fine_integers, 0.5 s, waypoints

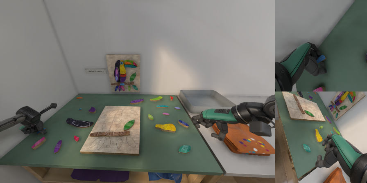R 434 -269 948, 0 0 -100, 77 64 0, 25, tips 16 20 106, 17 75 108, 6 43 74, -10 40 66, -21 39 60. L 522 616 796, -1 0 -100, -36 -93 0, 17, tips 17 -24 107, 17 -69 107, 6 -43 74, -10 -40 66, -21 -39 59. Base. Camera 167 3 1288, 88 4 -48, 4 -100 -1
43370,-26922,94828,-13249,-28433,-29,2451,1612,1954,10645,1661,7471,10793,617,4337,7403,-981,4008,6640,-2121,3894,5961,52197,61587,79579,30864,-5754,-172,1657,1737,-2448,10669,1705,-6889,10724,617,-4322,7403,-1021,-4029,6560,-2143,-3912,5923,0,0,0

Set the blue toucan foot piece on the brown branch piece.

43415,-26900,94802,-13247,-28430,-21,2474,1617,2035,10657,1649,7496,10773,569,4407,7465,-989,4020,6592,-2070,3882,5921,52197,61546,79426,30846,-5756,-194,823,1737,-2948,10669,1732,-6133,10756,617,-4357,7351,-1033,-4091,6509,-2105,-3928,5861,6,14,1
